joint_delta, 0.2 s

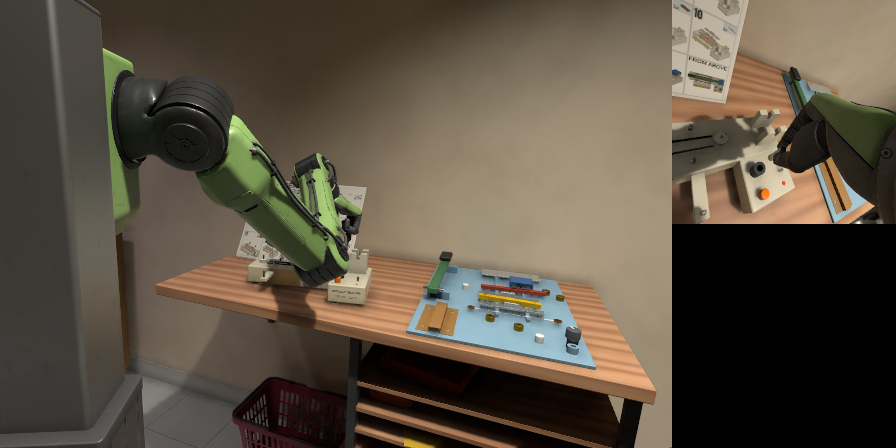R joints 29 34 98 -105 50, 542 -445 972, 1 -3 -100, 48 -88 3, 0, tips 15 37 125, 16 56 126, 7 45 63, -10 43 56. Torso joints 707. Base. Camera -517 -293 1235, 97 -12 -20, -12 -99 4

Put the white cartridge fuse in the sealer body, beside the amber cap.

R501500496503500500t502511497i502489496m500500500r500500500 B491500520
